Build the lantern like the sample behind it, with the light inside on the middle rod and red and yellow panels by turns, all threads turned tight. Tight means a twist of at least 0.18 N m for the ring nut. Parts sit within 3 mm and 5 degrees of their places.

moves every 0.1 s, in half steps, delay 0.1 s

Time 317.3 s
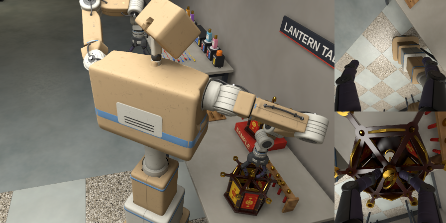C538 R606756457500600499597500475034t500474646i500525646e623649420 L466671576500600500589500455126t500575646i500426647e414596562

Rt500504500i500496500
Rt500499500i500496500
Rt500499500i500496500
Rt500505498i500494498
Rt500511497i500487495
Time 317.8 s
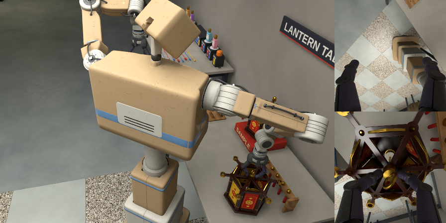C538 R606756457500600499597500474028t500476646i500520647e623649420 L466671576500600500589500455126t500575646i500426647e414596562

Ri500489496
R498496498500502500500i500488496
R498496498500536500500
R498498500500580500500i500487496
R498498500502608500500t500509497
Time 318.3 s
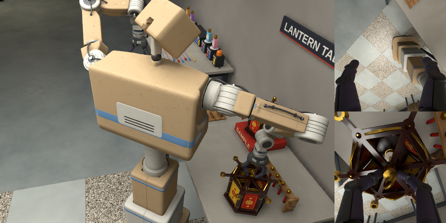C538 R606756457500600499591500458024t500478646i500519646e623649420 L466671576500600500589500455126t500575646i500426647e414596562

R498496500502614500500t500510497i500487495
R498496498500616500500t500511496i500484494
R498498498500614500500t500513496i500482493
R498498498500614498500t500514495i500480492
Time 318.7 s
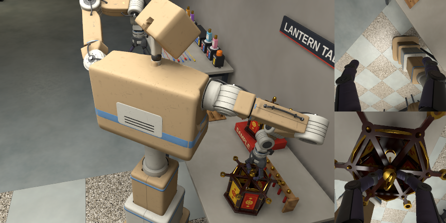C538 R606756457499600500532500405023t500479645i500518646e623649419 L466671576500600500589500455126t500575646i500426647e414596562

R498496498500616498500
R498496498498616500500
R500496498500616500500
R500498498500614500500e501498506
